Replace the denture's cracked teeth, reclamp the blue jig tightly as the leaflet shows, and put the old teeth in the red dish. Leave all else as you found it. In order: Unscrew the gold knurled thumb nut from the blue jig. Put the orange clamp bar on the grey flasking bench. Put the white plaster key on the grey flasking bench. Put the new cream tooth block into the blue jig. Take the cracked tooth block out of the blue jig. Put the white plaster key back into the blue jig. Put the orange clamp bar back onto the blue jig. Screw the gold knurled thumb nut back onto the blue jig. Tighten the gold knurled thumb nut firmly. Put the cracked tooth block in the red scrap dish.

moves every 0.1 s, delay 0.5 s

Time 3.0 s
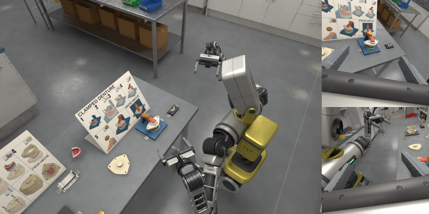C551 R563693466473515405404502527110e623741515 L512702360468538587592490538110e548749299

hold
R500498500 L500498500
R500492500e500492500 L500492500e500492500
R500484500e500483500 L500484500e500484500
R500477500e499478500 L500477500e499478499
R500475500e498476501 L500475500e497475499
R500478500e499478500 L500478500e499478499
R500480500e500480500 L500480500e500480500
R500480500e500480500 L500480500e500480500
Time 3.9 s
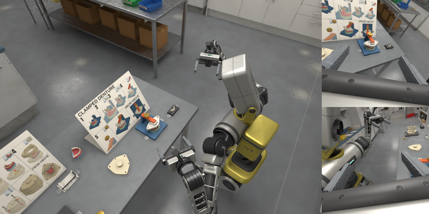C551 R563690466473515405404502527110e623740515 L512699360468538587592490538110e548748299

R500481500e500481500 L500481500e500481500
R500482500e500482500 L500482500e501482500
R500484500e501483500 L500483500e501483501
R500488500e503486499 L500488500e504487502
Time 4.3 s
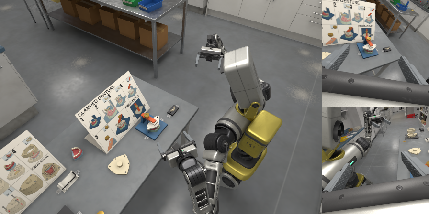C551 R563680466473515405404502527110e623729516 L512689360468538587592490538110e547738298

L500495500
hold
L500500500
hold
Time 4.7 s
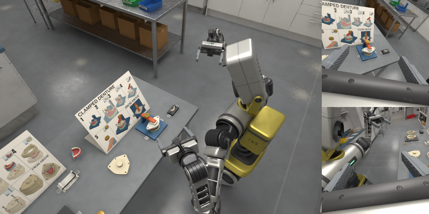C551 R563672466473515405404502527110e623721516 L512680360468538587592490538110e547729298

hold
B500500501
B500500508
B500500521
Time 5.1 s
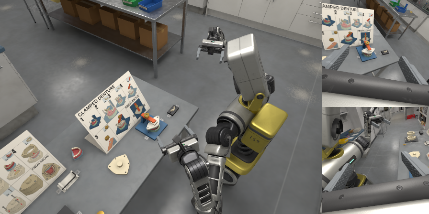C551 R563670466473515405404502527110e623718515 L512678360468538587592490538110e548726299

L500500499 B500500535
B500500547
R499500499 B500500557
B500500564
L500500499 B500500570
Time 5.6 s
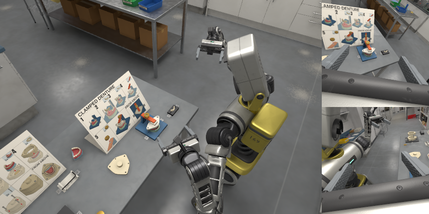C551 R562670465475515404403502526110e622717516 L512678359467538586591490539110e549726298

B500500573
B500500573
B500500570
B500500564
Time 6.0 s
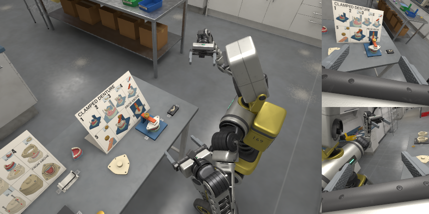C551 R552670457490515402401502511110e606717516 L520678344454538580584490553110e563726291

B500500556
B500500546
L500500501 B500500534
B500500521
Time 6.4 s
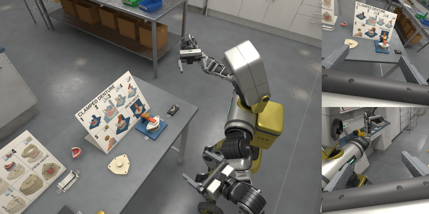C551 R540670442512515402401502488110e580717512 L534678324437538568570490570110e588726283

R500500501
L499500501
R500500501
hold
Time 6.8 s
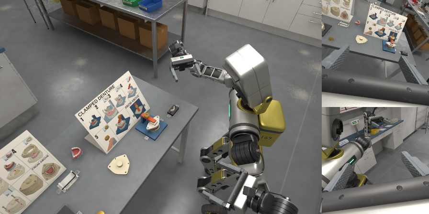C551 R534670430528515405404502472110e560717505 L546678313427538557558490581110e608726280

hold
R491509500502505500460
R481519500504512501460
R473525500509525501460
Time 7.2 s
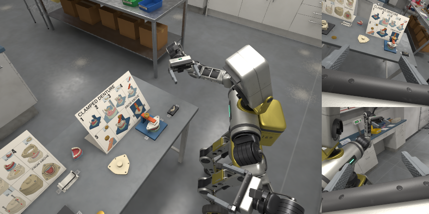C551 R533670429530515406405502470110e556717503 L548678312426538555556490582110e613726280

R468528501514538500471
R468527504516545498500
R470526506516546496500
R472525507515546493500e511472514
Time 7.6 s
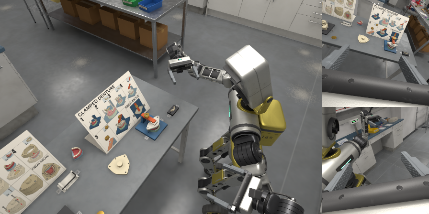C551 R530672429524517405403502476092e557718503 L548678312426538555556490582110e612726280

R473524508514546491500e491471500
R475523510512546489500e475473489
R477523511509547487500
R479523511506547485500
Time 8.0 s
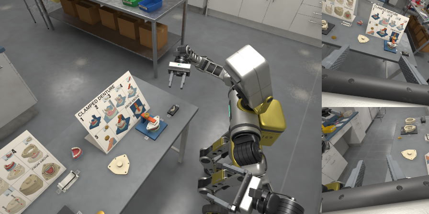C551 R517684429471538412405503532048e568715514 L548678312426538555556490582110e612726280

R481522510504547484500
R484523508502547483500e465465460
R486523507500546483500e477453466
R487522507497546484500e485453468
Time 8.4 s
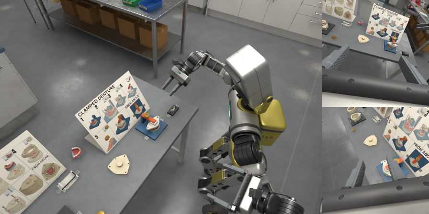C551 R506696433432559457448502585048e566703515 L548678312426538555556490582110e613726281

R487522506493546485500e489459467
R487522504490546487500e492466468
R488522502488546489500e493475469
R487521500486546491500e491494475
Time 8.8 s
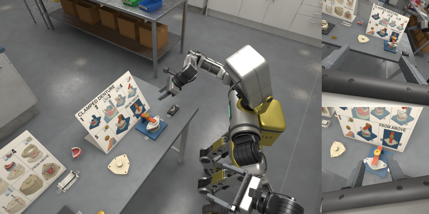C551 R498706437438578508516502599048e549691499 L548678312426538555556490582110e613726280

R486521498485545494500
R485523498484545497500
R484523497484545499500
R482526497484544502500
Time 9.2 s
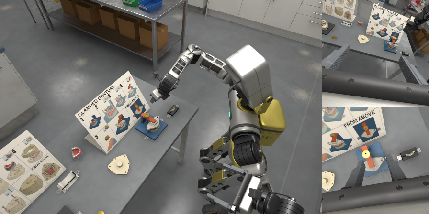C551 R492716439472591532576501565048e544673485 L548678312426538555556490582110e613726280

R480530497486540504500
R485529499491526504500
R492524499496512502500
R497513500498504501500
